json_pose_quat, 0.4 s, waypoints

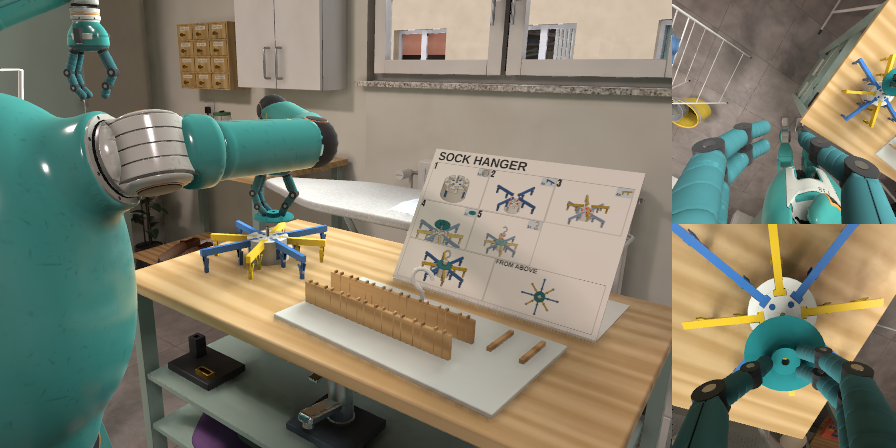R 566 -256 110, 1 3 -100, 8 100 3, 24, tips 0 -21 145, 12 21 147, -12 19 146. L 491 128 387, 0 0 -100, 0 -100 0, 30, tips 0 24 146, 12 -23 147, -12 -23 147. Base. Camera -675 -609 453, 95 15 -28, 16 -99 0
{"right": {"position": [0.566, -0.256, 0.110], "rotation": [0.004, 0.039, 0.999, 0.013], "gripper": 0.024, "thumb": [0.000, -0.021, 0.145], "index": [0.012, 0.021, 0.147], "middle": [-0.012, 0.019, 0.146]}, "left": {"position": [0.491, 0.128, 0.387], "rotation": [0.000, -1.000, -0.001, -0.001], "gripper": 0.030, "thumb": [0.000, 0.024, 0.146], "index": [0.012, -0.023, 0.147], "middle": [-0.012, -0.023, 0.147]}, "base": [0.000, 0.000, 0.000]}

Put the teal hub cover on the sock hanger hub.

{"right": {"position": [0.524, -0.252, 0.107], "rotation": [0.004, 0.030, 0.999, 0.014], "gripper": 0.008, "thumb": [0.000, -0.011, 0.142], "index": [0.012, 0.013, 0.144], "middle": [-0.012, 0.013, 0.144]}, "left": {"gripper": 0.029}}
